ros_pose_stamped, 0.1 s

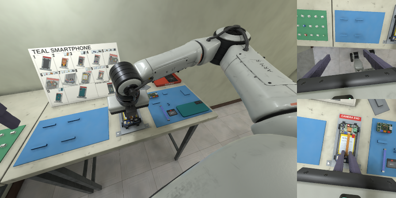R 435 -106 43, 34 -6 -94, -19 -98 0, 16. L 418 249 208, 0 0 -100, 0 -100 0, 128. Head -28 42. Camera 143 -40 407, 65 -35 -67, -48 -88 0
right_pose: {position: {x: 0.4349, y: -0.1059, z: 0.0426}, orientation: {x: 0.981, y: -0.092, z: 0.172, w: 0.015}}
right_gripper: {position: 0.0164}
left_pose: {position: {x: 0.4184, y: 0.2488, z: 0.2079}, orientation: {x: 1.000, y: 0.001, z: 0.000, w: 0.000}}
left_gripper: {position: 0.1280}
head: {pan: -0.497, tilt: 0.733}

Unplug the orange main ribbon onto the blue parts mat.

right_pose: {position: {x: 0.4407, y: -0.1070, z: 0.0461}, orientation: {x: 0.985, y: -0.092, z: 0.144, w: 0.015}}
left_pose: {position: {x: 0.4184, y: 0.2487, z: 0.2079}, orientation: {x: 1.000, y: 0.001, z: 0.000, w: 0.000}}
